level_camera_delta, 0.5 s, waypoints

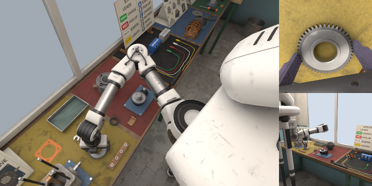R -160 791 224, 0 100 -1, 100 1 7, 94. Base. Camera 808, 4 81 58, 100 -5 0

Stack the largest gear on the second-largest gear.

R540430560500500500490 B500501500
